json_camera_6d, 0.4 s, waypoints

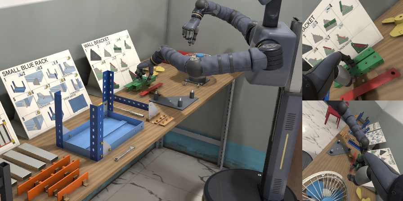R 224 -322 2274, -5 92 39, -58 29 -77, 7, tips 15 31 124, 15 63 125, 6 43 74, -10 40 66, -21 39 59. L -38 -115 2253, -13 89 43, 85 32 -42, 27, tips 15 -26 124, 23 -68 125, 6 -68 125, -10 -42 57, -22 -41 52. Base. Camera 1638, 5 -92 -39
{"right": {"position": [0.224, -0.322, 2.274], "rotation": [0.816, 0.262, -0.514, -0.575, 0.288, -0.766], "gripper": 0.007, "thumb": [0.015, 0.031, 0.124], "index": [0.015, 0.063, 0.125], "middle": [0.006, 0.043, 0.074], "ring": [-0.010, 0.040, 0.066], "little": [-0.021, 0.039, 0.059]}, "left": {"position": [-0.038, -0.115, 2.253], "rotation": [0.509, -0.312, 0.802, 0.851, 0.319, -0.416], "gripper": 0.027, "thumb": [0.015, -0.026, 0.124], "index": [0.023, -0.068, 0.125], "middle": [0.006, -0.068, 0.125], "ring": [-0.010, -0.042, 0.057], "little": [-0.022, -0.041, 0.052]}, "base": [0.000, 0.000, 0.000]}

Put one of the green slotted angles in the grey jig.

{"right": {"position": [0.225, -0.322, 2.274], "rotation": [0.816, 0.263, -0.514, -0.575, 0.288, -0.766], "gripper": 0.007, "thumb": [0.015, 0.031, 0.124], "index": [0.015, 0.063, 0.125], "middle": [0.006, 0.043, 0.075], "ring": [-0.010, 0.040, 0.065], "little": [-0.021, 0.039, 0.059]}, "left": {"position": [0.004, -0.141, 2.214], "rotation": [0.510, -0.313, 0.801, 0.851, 0.319, -0.417], "gripper": 0.012, "thumb": [0.017, -0.048, 0.117], "index": [0.022, -0.057, 0.123], "middle": [0.006, -0.059, 0.122], "ring": [-0.010, -0.042, 0.057], "little": [-0.021, -0.042, 0.051]}, "base": [0.000, 0.000, 0.000]}
